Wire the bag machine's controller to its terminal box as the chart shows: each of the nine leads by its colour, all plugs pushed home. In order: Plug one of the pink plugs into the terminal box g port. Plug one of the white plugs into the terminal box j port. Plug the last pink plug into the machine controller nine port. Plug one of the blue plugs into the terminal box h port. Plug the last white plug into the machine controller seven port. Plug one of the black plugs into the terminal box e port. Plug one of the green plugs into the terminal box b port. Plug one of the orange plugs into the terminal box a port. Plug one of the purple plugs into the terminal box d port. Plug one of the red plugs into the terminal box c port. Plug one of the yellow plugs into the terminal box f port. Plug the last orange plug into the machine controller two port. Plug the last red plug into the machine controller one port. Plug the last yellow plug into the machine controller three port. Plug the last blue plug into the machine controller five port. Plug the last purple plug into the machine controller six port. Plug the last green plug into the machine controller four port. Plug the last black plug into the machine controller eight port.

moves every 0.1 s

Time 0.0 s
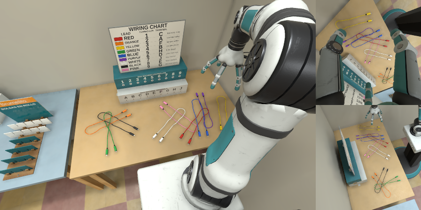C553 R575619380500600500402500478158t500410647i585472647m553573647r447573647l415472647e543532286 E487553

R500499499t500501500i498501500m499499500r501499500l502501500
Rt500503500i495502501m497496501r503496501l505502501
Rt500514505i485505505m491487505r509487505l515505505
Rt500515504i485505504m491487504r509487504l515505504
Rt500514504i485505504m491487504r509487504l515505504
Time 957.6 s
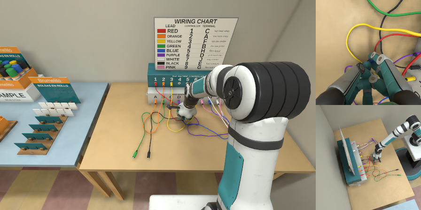C545 R538669387495599515582496557018t500525607i516490651m506513649r504489624l524509579e544543298 E500545

hold
hold
hold
R501499500
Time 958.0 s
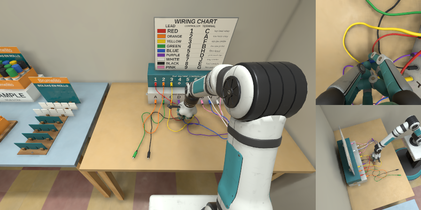C545 R538669388495599515582495558018t500525605i517490651m506513649r504489625l523510579e544543299 E500545

hold
hold
R503502501502494500500
R504505504503488501500
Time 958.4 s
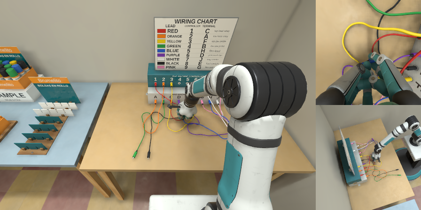C545 R539669388495599516579494560018t500525606i517490651m506513649r504489625l523510579e545543299 E500545

R505507505504485502500
R505508505504486502500
R504510502502491501500
R502510501501496501500
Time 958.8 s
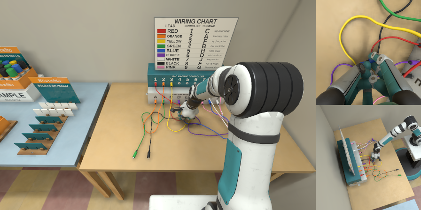C545 R540673391489598519568493573018t500525606i517490651m506513649r504489625l523509579e546545302 E500545

R501506500
hold
hold
hold
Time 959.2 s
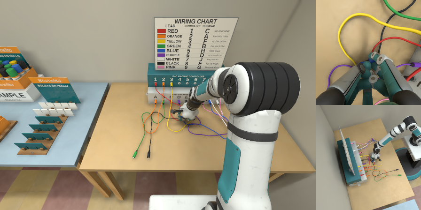C545 R540675391488597519566493575018t500525606i517490651m506513649r504489625l523509579e546546303 E500545

hold
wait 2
Ri507499500m505505500
Ri507500500
Ri507500500m506504500
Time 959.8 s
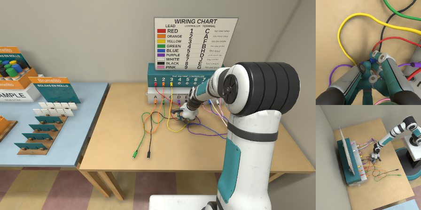C545 R540675391488597519566493575021t500525605i522490651m509516649r504489625l523510579e546546303 E500545

Rt500503494i506500500m505505500r508494488
Rt500503494i505500499m505505500
Ri505500499m504505500
Ri504500499m505505499
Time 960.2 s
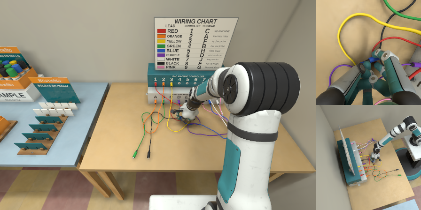C545 R540675391488597519566493575025t500525605i528490650m514521649r504489625l523510579e546546303 E500545

Ri502500498
Rt500503494m502502498
Rt500503495i499501498
Ri499501498
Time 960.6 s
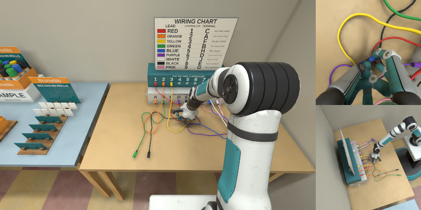C545 R540675391488597519566493575027t500525606i528491648m516523647r504489625l524509579e546546303 E500545

hold
hold
R500495499
R500489499
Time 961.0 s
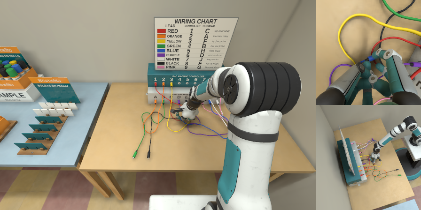C545 R540674391488597519566493575028t500524607i527491647m517523646r504488624l523509579e546545303 E500545

R504487499
R508488498
R512492497t500503494
R513496497
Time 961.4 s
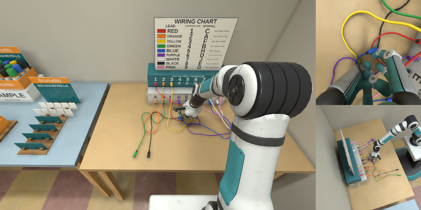C545 R544670390488597519566493575028t500525606i527491647m517523646r504489625l523509579e547544300 E500545

R510498498t500503494
hold
R502499499
hold
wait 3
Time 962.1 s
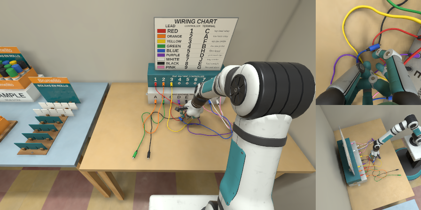C545 R545670390488597519566493575028t500524605i527491647m517523646r504489625l523509579e548544300 E500545

Ri498501500m499498500
Ri494502500m497495500
hold
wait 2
Rm499499500
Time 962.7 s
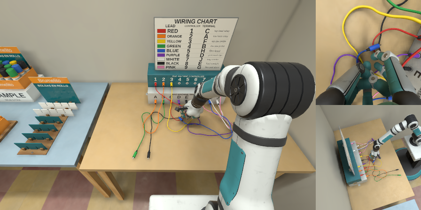C545 R545670390488597519566493575024t500524607i522493647m513518646r505488624l524509578e548544300 E500545

hold
hold
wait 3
R495502495499502499500
R490505490499504499500
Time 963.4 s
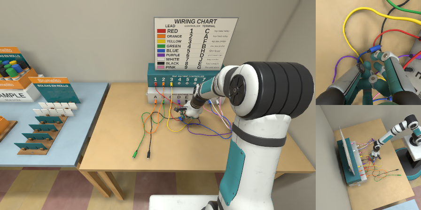C545 R544671389490598519568493573023t500525606i521493647m513518646r504489625l523509579e548544300 E500545

R488508489498505499500
R490509491498505499500
R494512494
R498513497500501500500
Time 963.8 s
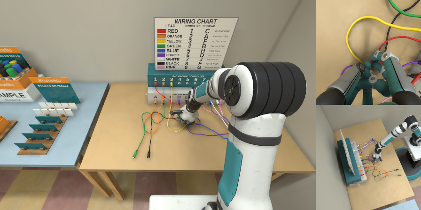C545 R540676386492598517571494570024t500524607i521493647m513518646r505488624l524509578e546544300 E500545

R501508499
hold
hold
hold
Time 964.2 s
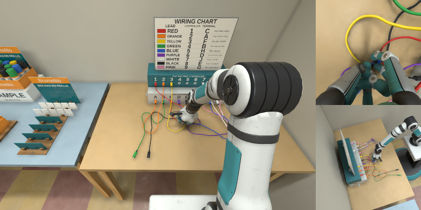C545 R540677386492598517572494569023t500524605i521493647m513518646r504489625l523509579e546545302 E500545

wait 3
Ri494502500m496495500
hold
Ri494502500m496495500
Ri494502500m496495500
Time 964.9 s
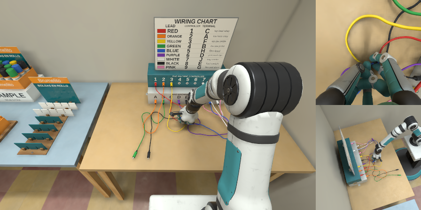C545 R540677386492598517572494569020t500524607i517495647m510514647r505488624l524509578e546545302 E500545

Ri494502500m496495499
Rt500504493i494502500m497495500
Ri494502499
Rt500503494i493503498m497494499
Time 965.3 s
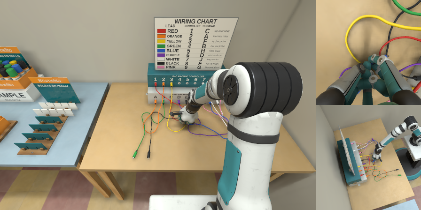C545 R540677386492598517572494569017t500525606i512495648m506511647r504489625l523509579e546545302 E500545

Rt500503494i492504497m498493499
Rt500503494i491505496m499491498
Ri492507495m501491497
Ri494508495m503491496
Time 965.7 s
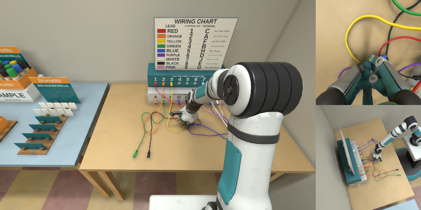C545 R540677386492598517572494569014t500525605i508495647m504508648r504489625l523510579e546545302 E500545

Rt500503494i499510496m507494498
Ri502510498m511496499
R500498499i503510498m511498500
R500495499i501510497m510497499
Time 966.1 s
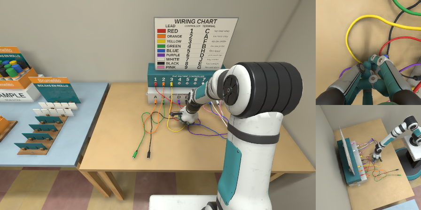C545 R540677386492598517572494569018t500525605i513497648m509510648r504489625l523510579e546545302 E500545

R501491499t500503494i497509496m505494497
R501488499t500503494i491507494m500491496
R501486500
R501487500
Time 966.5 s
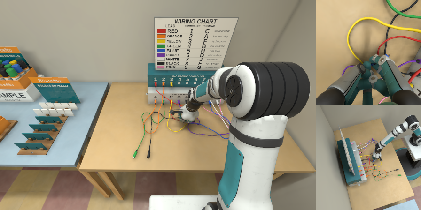C545 R540673386492598517572494570018t500525604i513498647m509511647r504489625l523510579e546543299 E500545

R501491499
R501495499
hold
hold
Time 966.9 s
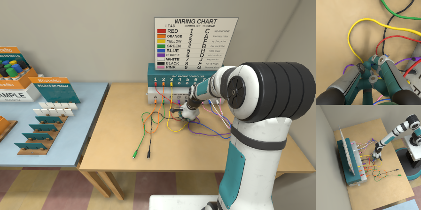C545 R540670386492598517572494569017t500525605i512498647m508510647r504489625l523510579e546542297 E500545

hold
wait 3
R501490501501503501500
R502479503502506501500
R504472504503507501500
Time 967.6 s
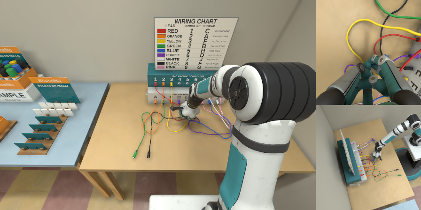C545 R540666387492598519575493566017t500525606i512498647m508510647r504489625l524509579e546541295 E500545

R504471505503508502500
R505471509504509502500
R506473513504510501500
R507477517503511501500
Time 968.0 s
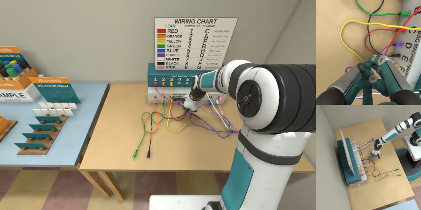C545 R542654391493596525583492555017t500525605i512498647m508510647r504489625l523510579e546539289 E500545

R508481520503512501500
R509484522504512500500
R508485523504511500500
R507489526503509500500
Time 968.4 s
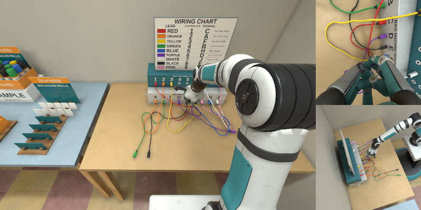C545 R546647401497595531592490539017t500524606i512498646m508510647r504489625l524509579e546540291 E500545

R506494529502508500500
R504499531502506500500
R503502531502504500500
R502503531
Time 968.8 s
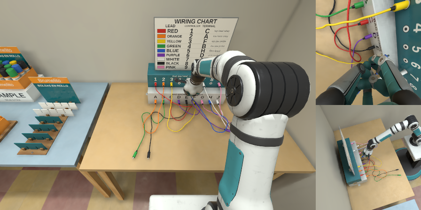C545 R548646415500594533595490530017t500525605i512498646m508510647r504489625l523510579e546544301 E500545

R502504531501502500500
R502503525
R501502518
R501499509
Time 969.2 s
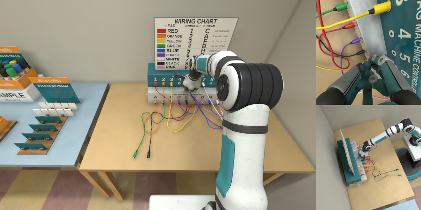C545 R548648426501594533595489528017t500525605i512498646m508510647r504489625l523510579e546550310 E500545

R501499502501500500500
hold
hold
hold
hold
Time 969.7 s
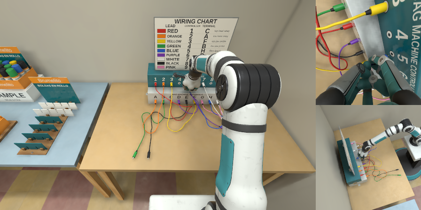C545 R548648427501594534595489528017t500524606i512498646m508510647r504489625l524509579e547551311 E500545

hold
R500499502501500500500
R500499505502500500500
R500499504
hold
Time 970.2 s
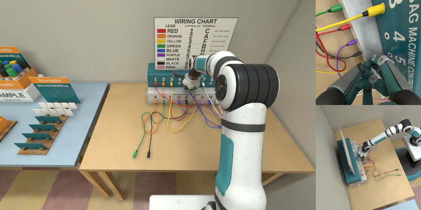C545 R548648429501593535595489528017t500525605i512498646m508510647r504489625l523510579e546551312 E500545

hold
hold
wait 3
R502499500
R502499501
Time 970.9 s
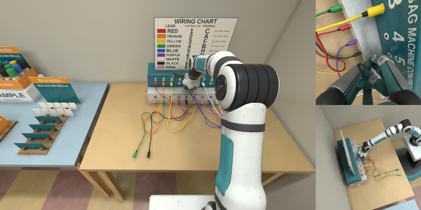C545 R548648429501593536595489528017t500525605i512498646m508510647r504489625l523510579e546551312 E500545

hold
hold
hold
R501499500
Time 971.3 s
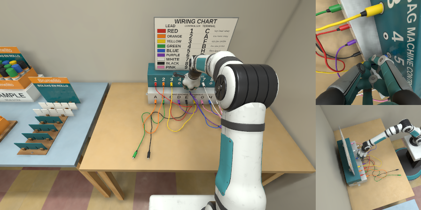C545 R548648429501593536595489528017t500525605i512498646m508510647r504489625l523510579e546552312 E500545

R501499501
hold
hold
hold
hold
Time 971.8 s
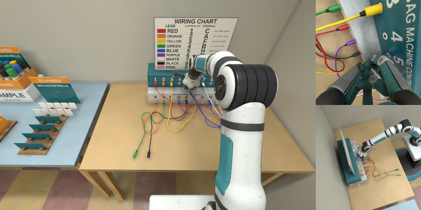C545 R548648430501593536595489528017t500525605i510498646m508510646r504489625l523510579e547552312 E500545

hold
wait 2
R501499501
R501499502
R500499502
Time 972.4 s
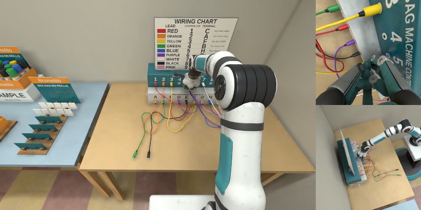C545 R548648430501593536595489528016t500525606i509498645m506509646r504489625l524509579e547552313 E500545

R500499502
R500499502
hold
hold
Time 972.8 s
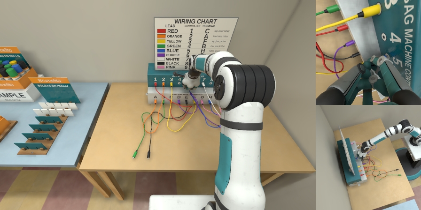C545 R548648431501593536595489528015t500525604i508498645m505509645r504489625l523510579e546553314 E500545

Rt500503494i502499502m500497501
Ri501499502m499494499
R501499500t500503494i500499502m499493499
Ri501501502m501493499
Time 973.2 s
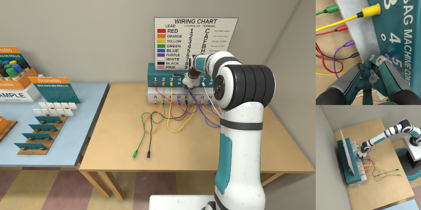C545 R548648431501593536595489528014t500524606i509494647m504507646r504489625l524509579e546553313 E500545

Rt500504494i501503501m503495500
Ri501503500m503500500
Rt500503494i500503499m504502500
Rm506504501
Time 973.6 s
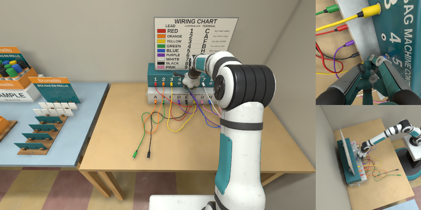C545 R548648431501593536595489528014t500525605i509495647m504508646r504489625l523510579e547553313 E500545

Rm507503501
Rt500503494m507503501
Rt500503495m508502502
Rm508500503
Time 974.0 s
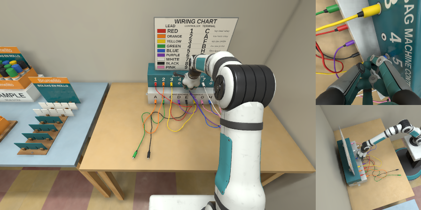C545 R548648431501593536595489528016t500525605i509495647m506510646r504489625l523509579e547553314 E500545

Rm505496501
Rt500503494i498502499m501491499
Rt500503494m501491499
Rm501491499r508494488
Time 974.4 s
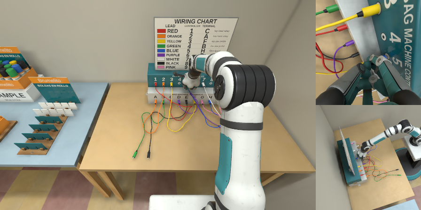C545 R548648431501593536595489528014t500525605i509494647m505506647r504489625l523510579e546553313 E500545

Rt500503494i498504499m500492498
Rt500503494
Rt500504494m501495498
Ri499504499m502497498
Rt500503494m503499499
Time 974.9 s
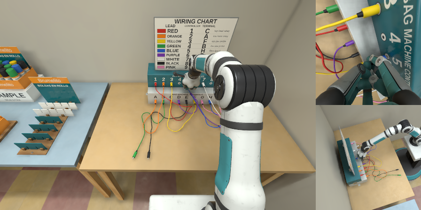C545 R548648431501593536595489528013t500525605i509494648m504505646r504489625l523510579e546553313 E500545

Rm503501499
Rm502501500
Rt500503494m501501501
Rt500503495
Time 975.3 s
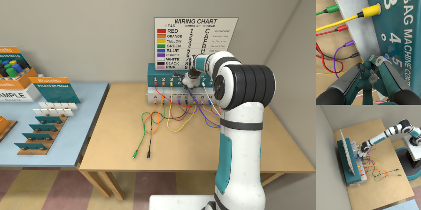C545 R548648431501593536595489528014t500524606i508495647m504508646r505489625l524509579e547553313 E500545

hold
hold
R501499501t500503494
R501498502t500503493
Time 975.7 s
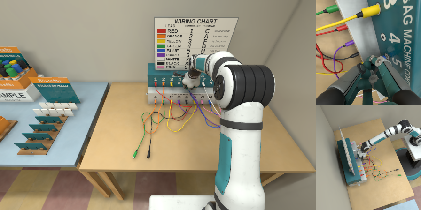C545 R548648431501593536595489528014t500525605i507495647m502508646r504489625l523510579e547553314 E500545

R501498502t500503494m502498500
R501499502i501505500m505497500
R501499502t500503495i502508500m508496501
Ri504510500m511496501
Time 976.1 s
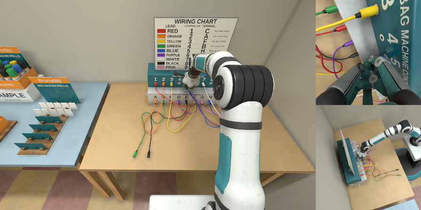C545 R548648432501593535595489528013t500525605i506495646m502507646r504489625l523509579e547553314 E500545

Ri504510501m512498502
Rt500503493i505510501m512498502
Ri504510500m512498502
hold
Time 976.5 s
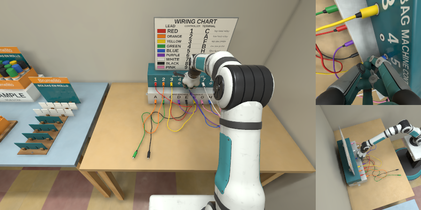C545 R548648432501594535595489528015t500524605i508496647m504509647r504489625l524510579e547553315 E500545

hold
R501499503501500500500
R501499505
R501499505502500501500
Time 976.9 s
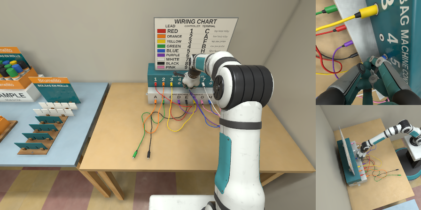C545 R548648433501593536595489528015t500524604i507497647m504509647r504489625l523509579e547554315 E500545

R501499506
R501499507502500500500
R500500507
R500499506t500503494i504502501m504496500
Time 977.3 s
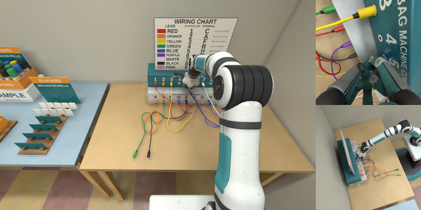C545 R548648434501593538595488527015t500524605i505496646m502509647r505489625l524509579e547554315 E500545

Rt500504495i507504502m507494500
R501499504i509505503m508493500
Ri511508504
Rt500503493i512507504m510495501
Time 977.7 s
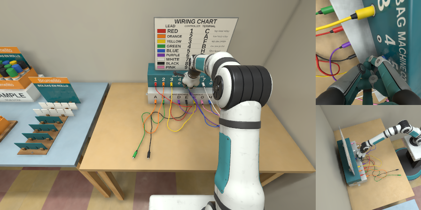C545 R548648434500593537595488527013t500525605i506494646m502507646r504489625l523510579e547554316 E500545

Ri513507505m510496501
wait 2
R501497504
R501497505
hold
R501497505
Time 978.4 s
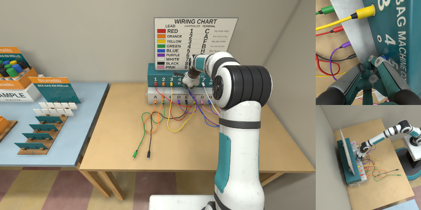C545 R548648434500593537595488528013t500524604i506494647m503507647r504489625l523510579e547554316 E500545

hold
hold
R501498502
R501498499
R501498497
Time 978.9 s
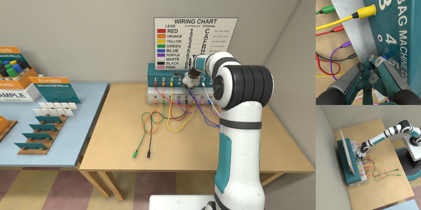C545 R548648433500593538595488528014t500524605i509494648m505507647r504489625l523509579e547554315 E500545

R501498496
R501498496
R501498497t500503494i495503497m497499498
Ri492504495m494498497
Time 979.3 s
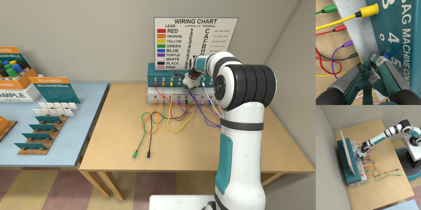C545 R548648432500592538595488528016t500524605i512496649m508508648r504489625l523509579e547553313 E500545

Rt500503494m495498497
R501499498t500504495m498498499
Ri495503497
Ri495503497m501497499
Rt500503493i494504496m501495498
Rm500496499r508494488
Rt500503494m500496499
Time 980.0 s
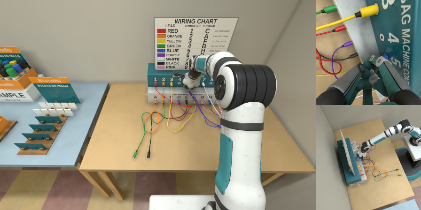C545 R548648432501593538595488527015t500525606i508496647m505508648r504489625l524510579e547552313 E500545

Ri494504496m500494498
Rt500503495m500493497
Ri506499501m506504501
Rm505504501
Rt500503494i507499501m505505501
Rt500503493i507499500m504505500
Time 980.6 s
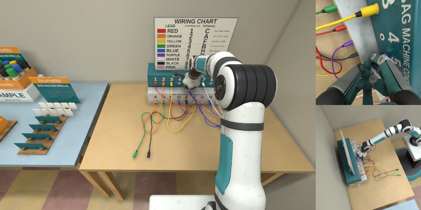C545 R549648432501593538595488527018t500525605i513495647m509511648r504489625l523510579e547552313 E500545

Rt500503494i507498500m503506500
Ri506498500m503506500
Rt500503495i506498500m503506500
Ri506498500m504506500
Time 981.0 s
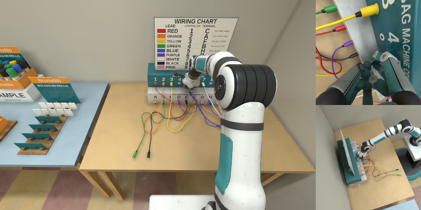C545 R549648432501593538595488527023t500524607i520493647m512518648r505489625l524509579e547552313 E500545

Ri506498499
Ri506498500
Rt500504493i504499500m502502500
Rr508494488
Rm502501499r508494488
